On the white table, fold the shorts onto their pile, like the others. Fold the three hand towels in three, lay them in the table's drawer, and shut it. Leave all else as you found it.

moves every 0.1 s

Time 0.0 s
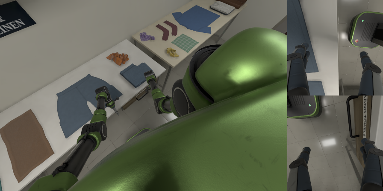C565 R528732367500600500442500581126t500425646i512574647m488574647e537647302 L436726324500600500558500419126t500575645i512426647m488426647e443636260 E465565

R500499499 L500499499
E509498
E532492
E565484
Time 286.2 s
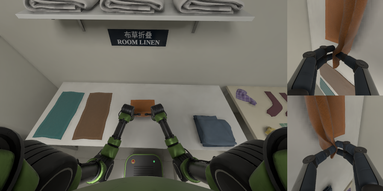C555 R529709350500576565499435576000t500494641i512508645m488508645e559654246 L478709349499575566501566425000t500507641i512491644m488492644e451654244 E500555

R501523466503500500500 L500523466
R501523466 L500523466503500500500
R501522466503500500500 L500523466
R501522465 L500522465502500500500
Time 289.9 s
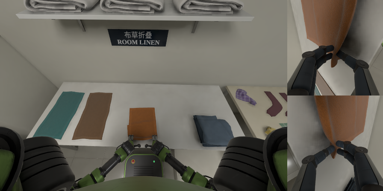C555 R529738300500570571499429570007t500488644i512512646m488512646e585648220 L478738300499571571501571429008t500513644i512488646m488488646e426648216 E500555

Rt500493502i500505501m500506501 Lt500507502m500494501
Rt500498500m500502500 Lt500502500i500498500m500498500
hold
Rt500498500i500503500m500503500 Lt500502500i500497500m500498500
Rm500503500
Rm500502500 Li500498500
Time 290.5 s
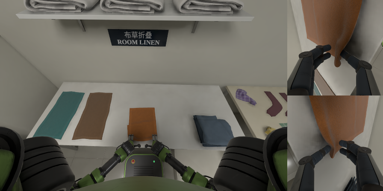C555 R529738300500570571499429570023t500480646i512519647m488519647e585648220 L478738300499571571501571430022t500520646i512480647m488481647e426647216 E500555

Ri500501500
Rt500496500i500503500m500503500 L500499499t500503500i500497500m500496500
R500499499
hold
Rt500499500
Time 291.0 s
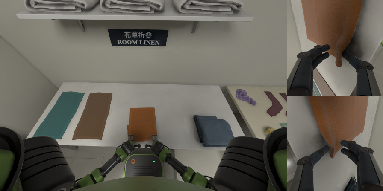C555 R529738300500570571499429570029t500476646i512522647m488522647e586648220 L478738299499570571501571430029t500523646i512478647m488477647e426647216 E500555

Rt500497500i500503500m500503500 Lt500503500i500497500m500497500
Ri500503500m500503500 Lt500503500
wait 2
R500498498t500497500i500503500m500503500 L500498498t500503500i500497500m500497500
R500496496 L500496496
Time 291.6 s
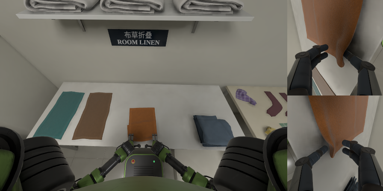C555 R529738299500570571499429570038t500472646i512526647m488526647e586648220 L478737299499570571501571430037t500528646i512474647m488473647e426647216 E500555

R500489490 L500489490
R500479482 L500479482
R500471482499500500500t500497500i500503500m500503500 L500471481499500500500t500503500i500497500m500497500
R500466489497500501500 L500466489497500500500
